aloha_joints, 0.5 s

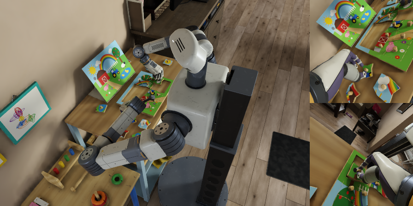R joints 70 62 -85 96 103 -110 -141, 392 -367 44, -4 0 -100, -100 4 4, 0, tips 16 37 124, 16 59 125, 7 46 63, -11 43 56, -22 41 51. L joints 61 25 -89 126 26 -81 70, 403 -37 45, 3 -2 -100, -86 50 -4, 7, tips 15 -31 124, 15 -63 125, 6 -44 74, -10 -40 66, -22 -39 60. Torso joints 583. Base. Camera -130 685 1108, 31 -59 -74, -91 -42 -5
[1.072, 0.436, -1.556, 2.196, 0.448, -1.421, 1.221, 0.08, 0.015, -0.031, 0.124, 0.015, -0.063, 0.125, 0.006, -0.044, 0.074, -0.010, -0.040, 0.066, -0.022, -0.039, 0.060, 1.216, 1.083, -1.482, 1.670, 1.795, -1.921, -2.469, 0.00, 0.016, 0.037, 0.124, 0.016, 0.059, 0.125, 0.007, 0.046, 0.063, -0.011, 0.043, 0.056, -0.022, 0.041, 0.051, 0.583, 0.000, 0.000, 0.000]

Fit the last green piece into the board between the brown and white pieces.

[1.036, 0.439, -1.580, 2.168, 0.398, -1.387, 1.222, 0.01, 0.015, -0.034, 0.124, 0.016, -0.055, 0.125, 0.006, -0.044, 0.074, -0.010, -0.040, 0.066, -0.022, -0.039, 0.060, 1.199, 1.070, -1.488, 1.641, 1.777, -1.905, -2.492, 0.00, 0.016, 0.038, 0.123, 0.016, 0.058, 0.125, 0.007, 0.045, 0.063, -0.010, 0.043, 0.056, -0.021, 0.041, 0.051, 0.583, 0.000, 0.000, 0.000]
